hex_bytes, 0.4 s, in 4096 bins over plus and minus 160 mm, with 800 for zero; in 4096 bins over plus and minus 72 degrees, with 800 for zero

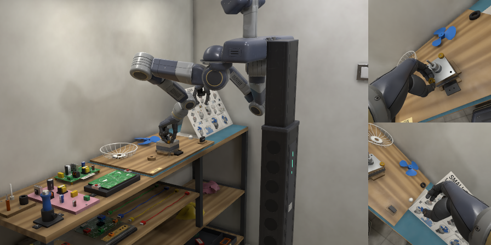R 88 434 2171, 0 100 0, -94 0 35, 29, tips 15 25 124, 24 69 125, 6 69 125, -10 41 66, -21 39 59. L -81 565 1901, 0 100 0, 86 0 -51, 12, tips 15 -34 124, 24 -61 125, 6 -60 124, -10 -41 58, -22 -41 52. Base. Camera 1476, 0 24 97, 100 2 0

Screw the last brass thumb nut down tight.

800800800800800800B2F8008008008008008008008008008008008008008008007F380F8007FD7F68A8FFF7F88158008037FC7F88027F77F97F67F07EB7FC7F47F0800800800
